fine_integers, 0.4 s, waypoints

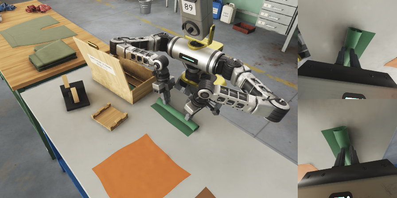R 326 32 41, 3 26 -96, -99 11 0, 16. L 345 184 41, -4 -26 -96, 99 -12 0, 16. Base. Camera 1009 524 780, -56 -51 -66, -67 74 0
32591,3188,4084,-19488,21836,2601,1594,34511,18355,4112,22056,19624,-3021,1624,0,0,0

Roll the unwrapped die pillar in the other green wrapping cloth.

34302,2951,3885,-19543,21815,2609,1591,36158,18146,3904,22143,19669,-2813,1625,2,-6,1
